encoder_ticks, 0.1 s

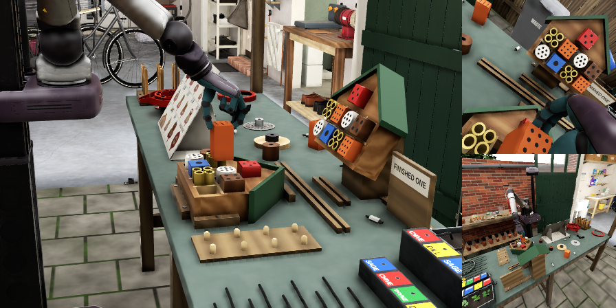R joints 91 40 55 113 -15 16 -37, 432 -270 195, 0 0 -100, 100 0 0, 43, tips 15 17 124, 24 75 125, 6 75 125, -10 42 56, -22 42 51. Torso joints 784. Base. Camera 119 -1604 561, 23 92 -31, 97 -24 2
3087,2508,2675,3333,1872,2227,1623,43,15,17,124,24,75,125,6,75,125,-10,42,56,-22,42,51,784,0,0,2048

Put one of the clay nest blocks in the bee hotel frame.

3051,2526,2634,3341,1858,2189,1627,28,17,38,119,23,63,123,6,63,122,-11,42,57,-21,42,51,784,0,0,2048
